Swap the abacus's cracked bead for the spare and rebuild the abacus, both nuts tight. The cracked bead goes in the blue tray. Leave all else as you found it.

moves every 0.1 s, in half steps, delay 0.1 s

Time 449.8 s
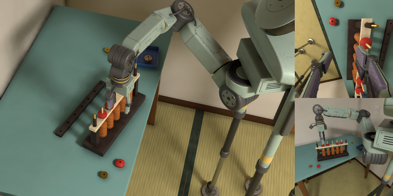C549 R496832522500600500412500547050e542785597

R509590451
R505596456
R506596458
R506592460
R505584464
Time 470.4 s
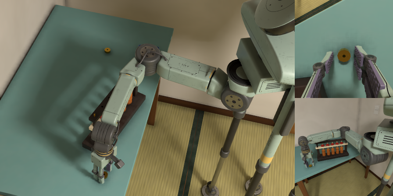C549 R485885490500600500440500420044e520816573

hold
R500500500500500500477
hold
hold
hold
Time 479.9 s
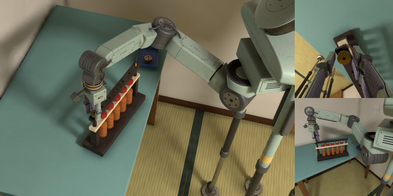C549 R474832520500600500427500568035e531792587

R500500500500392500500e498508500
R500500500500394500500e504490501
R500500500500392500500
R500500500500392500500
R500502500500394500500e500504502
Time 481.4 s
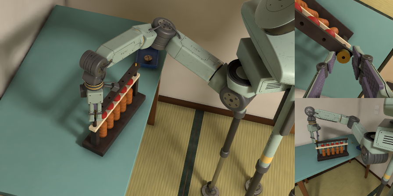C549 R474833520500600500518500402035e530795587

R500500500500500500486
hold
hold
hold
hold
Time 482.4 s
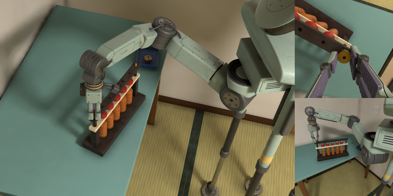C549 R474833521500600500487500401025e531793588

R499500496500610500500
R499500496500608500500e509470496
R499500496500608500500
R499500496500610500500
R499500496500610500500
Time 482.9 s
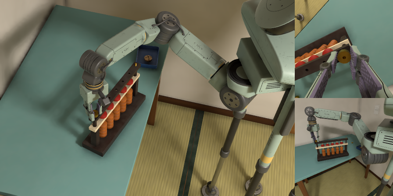C549 R474833521500600500409500459025e534786587

R497500496500608502500
R497500496500608502500e500498498
R497500496498610500500
R497500496498610502500e500502502
R497500496500610502500e500502500
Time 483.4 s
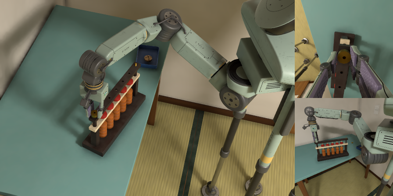C549 R474833521500600500416500554025e534784587

R498500498500610502500
R498500498498608502500e500502502
R498500498498608502500
R498500498500610500500e502496500
R498500498500608500500e496506501
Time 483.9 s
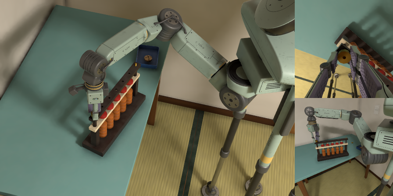C549 R474833521500600500502500600025e535783586

R498500500500608500500
R498500500500608500500e498506500
R498500500500608502500e498506500
R498500500500606500500e502496500
R498500500500606500500e498502500
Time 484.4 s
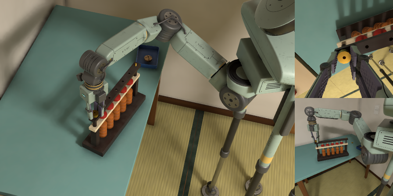C549 R474833520500600500585500552025e535783587

R500500500500608500500
R500500500500606500500
R500500500500600500500e509478494
R500500500500562500500
R500500500500522500500
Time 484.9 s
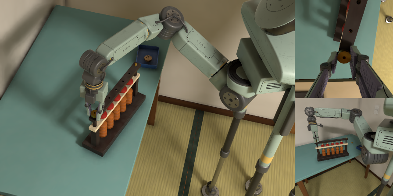C549 R474833521500600500595500468025e536780586

hold
hold
R500500498500454500510
R500500498500410500500
R500500500500394500500
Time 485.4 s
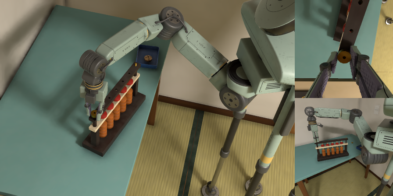C549 R474833520500600499600500499031e535782586

R500500500500394500500
R500500500500394500500
R500500500500394502500
R500500500500392502500
R500500500500392500500
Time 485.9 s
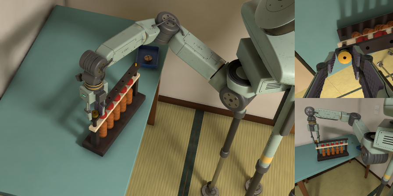C549 R474833520500600499554501584035e533789587

R500500500500394500500e488530500
R500500500500392500500
R500500500500392500500e498504498
R500500500502394500500e504490499
R500500500500392502500
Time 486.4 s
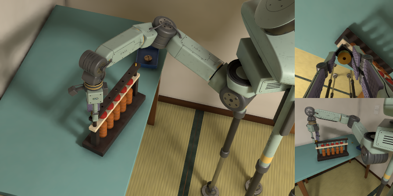C549 R474833521500600500459500591035e531792587

R500500500500392500500e498508500
R500502500500394500500e502492500
R500500500500394500500
R502500500500394500500
R500502500500394500500e500502500
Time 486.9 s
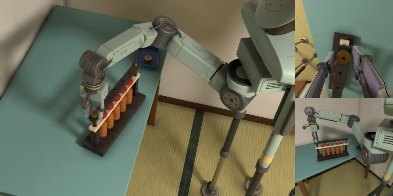C549 R474833520500600500401500514035e531794588

R500500500500394500500e504488499
R500498500500392500500
R500500500500394500500e496510499
R500502500500392500500e502494500
R500498500500392500500
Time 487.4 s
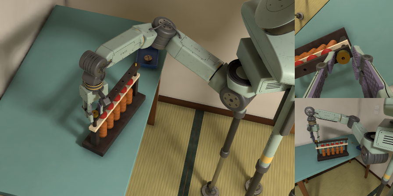C549 R474833520500600500436500423035e531793587

R500498500500394502500
R500502500500392500500e502494500
R500500500500402500500
R500498502500436500500e502494500
hold
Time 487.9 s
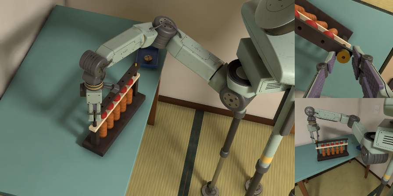C549 R474833520500600500517500401035e531793588

hold
hold
R500500500500500500486
hold
hold
hold
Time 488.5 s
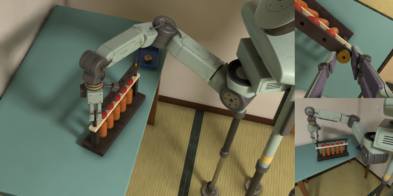C549 R474833521500600500518500402027e531793588

hold
hold
R500500498500500500493
R500500498500500500504
R500500498500524500500
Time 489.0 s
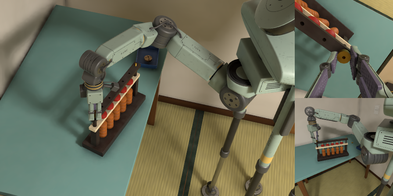C549 R474833521500600500518500402026e531792587

R500500498500566500500
R502500500500598500500
R502500498500606500500
R502500498500610500500
R502500498500608500500
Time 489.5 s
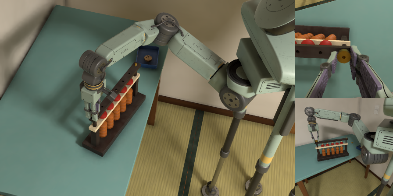C549 R474833521500600500440500420025e533788587

R502500498500610500500
R501500496500608500500
R499500496500608500500e502494498
R499500496500610500500
R499500496500608500500e502496500
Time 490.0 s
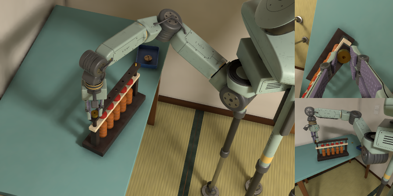C549 R474833521500600500400500509025e535783587

R499500496498608500500e498504500
R499500496498608500500e500500500
R497500496498610500500e496508501
R497500496500608502500
R497500496500610502500e500498500
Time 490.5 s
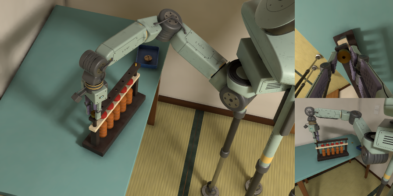C549 R474833521501600500454500589025e535783587

R497500496500608502500e496506501
R495500497498610502500
R495500497498610502500e500502500
R496500499500608502500e500504500
R496500499500610500500e500502500
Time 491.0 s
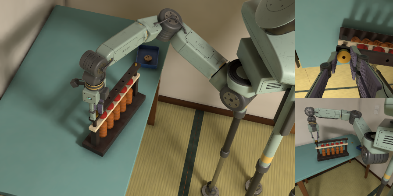C549 R474833521500600500550500586025e534784587

R496500499500608500500e498504500
R496500499500608502500
R498500500500608502500e500502502
R498500500500610500500e498506502
R498500500500608500500
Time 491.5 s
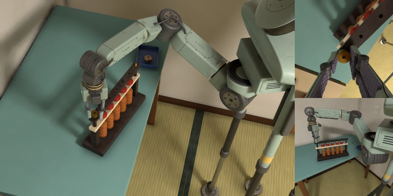C549 R474833520500600500600500503025e534784587

R498500500500584500500
R498500500500540500500
hold
hold
R500500500500454500510
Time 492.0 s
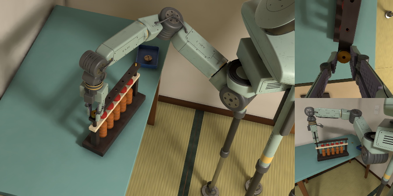C549 R474833520500600500594500466025e535781586

R500500500500408500500
R500500500500390500500
R500500500500390500500
R500500500500390500500e489532504
R500500500500390500500
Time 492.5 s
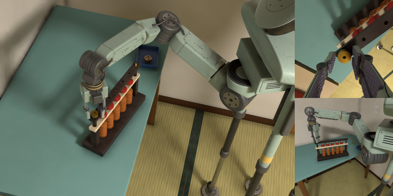C549 R474833520500600500583500556035e533788587

R500502500500390500500
R500500500500390500500
R500500500500392500500
R500500498500392500500e498506500
R500500500500390500500e502496500
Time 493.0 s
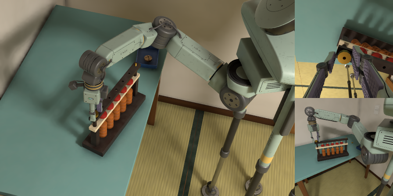C549 R474833520500600500495500600035e531793587

R500500500500390500500
R500500500500388500500e498508500
R500500500500390500500e502492500
R500500500500392500500
R500500502500392500500
